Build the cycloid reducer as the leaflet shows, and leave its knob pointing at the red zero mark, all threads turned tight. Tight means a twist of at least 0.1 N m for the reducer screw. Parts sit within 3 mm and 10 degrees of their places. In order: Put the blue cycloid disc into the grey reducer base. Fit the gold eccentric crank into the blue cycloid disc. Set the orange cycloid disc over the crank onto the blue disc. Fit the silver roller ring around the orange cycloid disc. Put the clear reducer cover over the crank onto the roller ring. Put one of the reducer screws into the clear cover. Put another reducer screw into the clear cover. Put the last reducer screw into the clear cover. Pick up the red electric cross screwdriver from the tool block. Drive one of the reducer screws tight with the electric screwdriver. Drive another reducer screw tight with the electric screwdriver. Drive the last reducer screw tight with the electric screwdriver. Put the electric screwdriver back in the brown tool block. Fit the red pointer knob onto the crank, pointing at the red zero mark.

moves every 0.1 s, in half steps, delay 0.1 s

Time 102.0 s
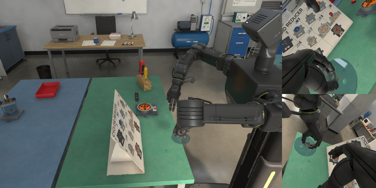C530 R545648484500600500455500411080t512490603i520589604m505589605r492534555l481534549e593597569 L551675451500600500598500480020t512479604i520447605m506447605r492465548l482465544e541593390

B520433511
B520432511
B519432510
B519433510
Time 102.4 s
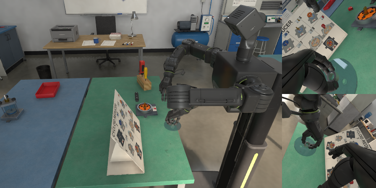C530 R536648510500600500458500409080t512490603i520589604m505589605r492534555l481534549e581597595 L543675477500600500598500483020t512479604i520447605m506447605r492465548l482465544e535593416

B519433510
B519434510
B519436510
B518438510
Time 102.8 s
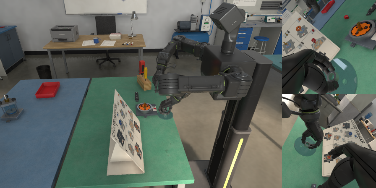C530 R528648532500600500461500408080t512490603i520589604m505589605r492534555l481534549e572597615 L536675499500600500599500485020t512479604i520447605m506447605r492465548l482465544e530593435

B517441509
B516444509
B515448508
B514452508
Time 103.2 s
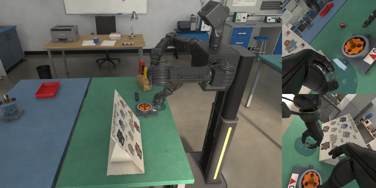C530 R518648556500600500463500407080t512490603i520589604m505589605r492534555l481534549e558597644 L527675524500600500599500488020t512479604i520447605m506447605r492465548l482465544e522593462

B512457507
B511461506
B510466505
B508472504
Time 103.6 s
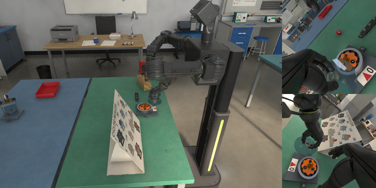C530 R512648570500600500465500406080t512490603i520589604m505589605r492534555l481534549e550597659 L521675538500600500599500490020t512479604i520447605m506447605r492465548l482465544e518593476

B506478503
B505483503
B503488502
hold
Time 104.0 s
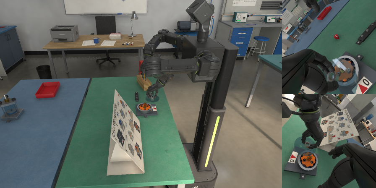C530 R509648577500600500466500406080t512490603i520589604m505589605r492534555l481534549e547597666 L518675545500600500600500491020t512479604i520447605m506447605r492465548l482465544e516593483

hold
hold
hold
hold
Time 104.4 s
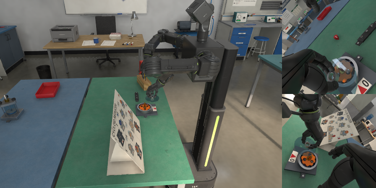C530 R509648577500600500466500406080t512490603i520589604m505589605r492534555l481534549e547597666 L519675545500600500600500491020t512479604i520447605m506447605r492465548l482465544e516593483

hold
L483506504
L461516507
L437528512500502500500
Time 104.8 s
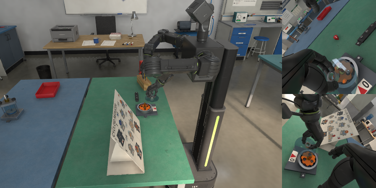C530 R509648577500600500466500406080t512490603i520589604m505589605r492534555l481534549e547597666 L517675546500600500600500491020t512479604i520447605m506447605r492465548l482465544e516593483

L427536516e497512505
L440542513e499518511
L460542508
L481532503501502502500
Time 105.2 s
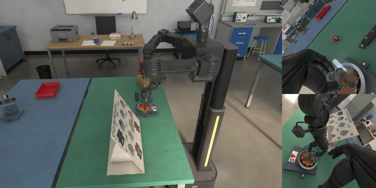C530 R509648577500600500466500406080t512490603i520589604m505589605r492534555l481534549e547597666 L506682548501600499599499490020t512479604i520447605m506447605r492465548l482465544e515596485

hold
hold
L500500497
hold
